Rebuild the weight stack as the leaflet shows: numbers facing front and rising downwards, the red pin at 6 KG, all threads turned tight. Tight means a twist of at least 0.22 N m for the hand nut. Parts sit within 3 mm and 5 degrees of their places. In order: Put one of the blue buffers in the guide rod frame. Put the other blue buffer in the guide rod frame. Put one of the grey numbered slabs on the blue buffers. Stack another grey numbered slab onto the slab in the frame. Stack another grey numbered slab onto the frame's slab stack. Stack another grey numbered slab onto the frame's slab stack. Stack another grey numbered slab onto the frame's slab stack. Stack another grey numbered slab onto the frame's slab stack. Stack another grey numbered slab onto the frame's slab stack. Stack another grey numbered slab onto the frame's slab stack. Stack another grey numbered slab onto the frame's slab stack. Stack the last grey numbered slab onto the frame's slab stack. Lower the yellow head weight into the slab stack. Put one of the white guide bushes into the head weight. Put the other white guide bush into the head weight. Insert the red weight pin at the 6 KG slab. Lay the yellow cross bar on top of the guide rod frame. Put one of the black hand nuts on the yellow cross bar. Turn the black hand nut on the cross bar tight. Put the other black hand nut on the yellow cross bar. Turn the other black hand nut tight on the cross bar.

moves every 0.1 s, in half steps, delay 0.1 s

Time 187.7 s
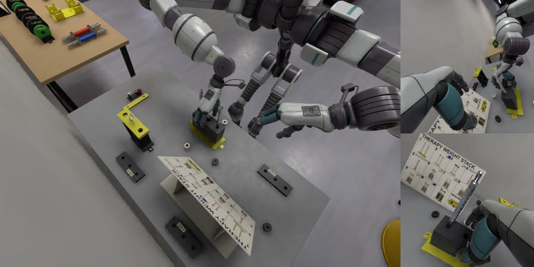C560 R516681376505600496431501428067t521514653i530602655m506602655e452590474 L559622325471595505594530485067t521486653i530398655m505398654e709599331

R500402500e509438524 L516530491498554494500
R502402499e508442527 L526556489500562492500
R501410498e510446522 L530566489498568492500
R493434506501494502500 L534584488495570491500
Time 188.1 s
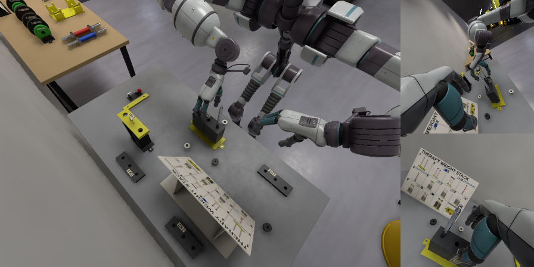C560 R516661376505600495431500428067t521514653i530602655m506602655e453579479 L564630324478597513582526448069t521487653i530397655m505397654e703597327

R480448516497482505500 L537592490493570491500
R459450532494472508500 L539596491493570491500
R440446552492466508500e487508645 L539600491492570492500e440504471
R425442567490464509500e493518676 L540600493492568492500e439502474
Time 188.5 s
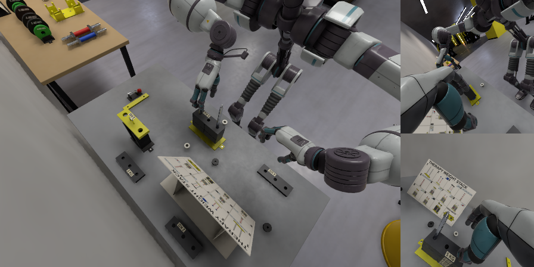C560 R510650381501600493443495418067t521514653i530602655m506602655e452574492 L572650321490598516546519413069t521487653i530397655m505397654e693599321

R419444573490466507500e504532686 L540598493490568494500e442508477
R417446573489466505500e518546682 L542602492490568494500e445514480
R415446574489466505500e528556675 L541604491491568496500e448516479
R411448575489464505500e539562660 L539602491489568499500e454516484
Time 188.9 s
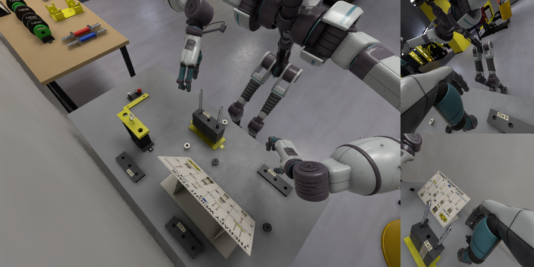C560 R492637396498599485466486407067t521514653i530602655m506602655e453580530 L581672320499599512499512401069t521487653i530397655m505397654e682601316

R411450575489464505500e543562639 L537596492489568499500e461516486
R412452572488466503500 L536588494489566499500e461518488
R416454569488464501500 L528578496490562501500e471516492
R426464560488464501500e531552566 L522562496492554502500e477512494
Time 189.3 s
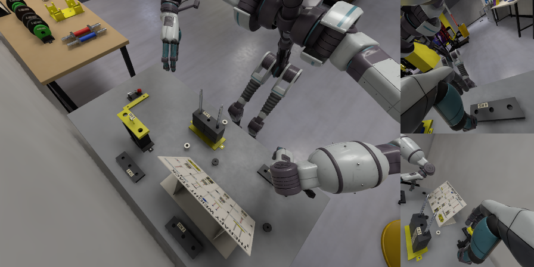C560 R474626411499597476492476403067t521514653i530602655m506602655e462593560 L589692318502600506452506413069t521487653i530397655m505397654e673605314

R447476542490468501500 L513540496494542502500e480504495
R469494523494478500500 L508526498494528502500
R485496506496488499500
R498500501
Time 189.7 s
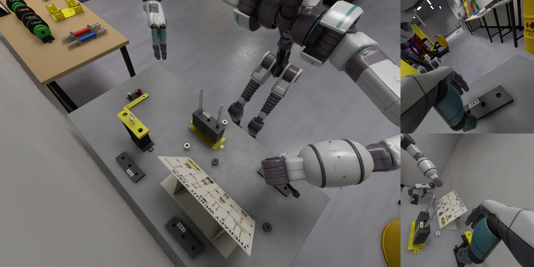C560 R464622418503595469512469406067t521514653i530602655m506602655e467601570 L591700317501600501430501429069t521487653i530397655m505397654e670607313

L502502499499500498500
hold
hold
hold
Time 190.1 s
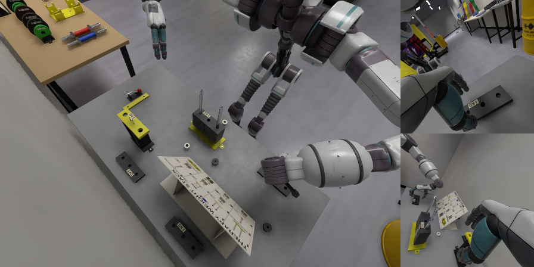C560 R464622418504595469513469406067t521514653i530602655m506602655e467601570 L591700317502600501430502429069t521487653i530397655m505397654e670607313

hold
L513510486
L525524472
L526538474
L518546482
